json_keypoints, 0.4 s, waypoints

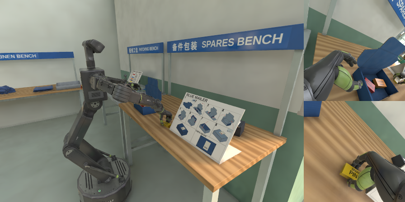R 471 -393 20, 5 1 -100, 97 24 5, 34, tips 15 21 124, 24 70 126, 7 71 125, -10 40 66, -21 39 60. L 483 234 164, 0 -93 -38, -100 0 0, 52, tips 15 -13 124, 24 -81 126, 6 -80 125, -10 -40 66, -21 -39 60. Base. Camera -72 -1293 543, 41 86 -31, 90 -44 -3
{"right": {"points": [465.8, -394.8, 139.4, 445.1, -399.6, 18.2, 497.8, -386.5, 20.9], "thumb": [15.5, 20.7, 124.3], "index": [23.6, 69.7, 125.8], "middle": [6.6, 70.5, 125.3], "ring": [-10.0, 40.1, 66.0], "little": [-21.3, 39.1, 59.6]}, "left": {"points": [482.5, 345.0, 209.3, 446.6, 233.7, 164.2, 518.7, 233.8, 164.3], "thumb": [15.2, -13.3, 124.2], "index": [23.8, -80.6, 125.5], "middle": [6.4, -80.1, 125.1], "ring": [-9.9, -40.2, 66.2], "little": [-21.5, -39.3, 59.8]}, "base": [0.0, 0.0, 0.000]}

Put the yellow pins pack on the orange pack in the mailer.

{"right": {"points": [465.4, -394.8, 139.5, 453.3, -397.4, 18.7, 488.6, -388.7, 20.5], "thumb": [17.0, 37.9, 120.3], "index": [22.8, 60.3, 122.9], "middle": [5.6, 62.0, 122.2], "ring": [-10.0, 40.1, 63.0], "little": [-20.4, 39.1, 56.5]}, "left": {"points": [482.5, 344.8, 209.2, 446.4, 233.5, 164.2, 518.9, 233.6, 164.3], "thumb": [15.3, -13.0, 124.3], "index": [23.8, -80.8, 125.6], "middle": [6.4, -80.2, 125.1], "ring": [-9.9, -40.2, 66.3], "little": [-21.3, -39.3, 59.9]}, "base": [0.0, 0.1, 0.000]}
